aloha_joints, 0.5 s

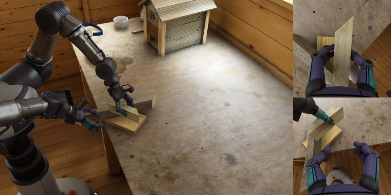R joints 131 6 64 119 55 43 11, 322 94 114, 59 50 -63, 63 -77 -2, 42, tips 0 -27 96, 8 26 96, -8 26 97. L joints 156 5 -2 115 15 -17 64, 379 191 88, 43 -10 -90, -14 -99 4, 19, tips 0 15 95, 8 -16 96, -8 -16 96. Torso joints 202. Camera 710 -410 735, -30 70 -65, 92 38 -1
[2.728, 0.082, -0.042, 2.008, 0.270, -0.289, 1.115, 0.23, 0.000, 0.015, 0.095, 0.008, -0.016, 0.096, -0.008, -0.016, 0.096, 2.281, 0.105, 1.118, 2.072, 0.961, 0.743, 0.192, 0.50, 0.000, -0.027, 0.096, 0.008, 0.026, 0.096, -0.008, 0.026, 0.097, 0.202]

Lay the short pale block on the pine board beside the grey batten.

[2.623, 0.127, -0.017, 2.032, 0.280, -0.158, 1.098, 0.05, 0.000, -0.015, 0.074, 0.008, 0.013, 0.079, -0.008, 0.013, 0.079, 2.281, 0.106, 1.119, 2.073, 0.961, 0.743, 0.193, 0.51, 0.000, -0.027, 0.095, 0.008, 0.026, 0.096, -0.008, 0.026, 0.096, 0.202]
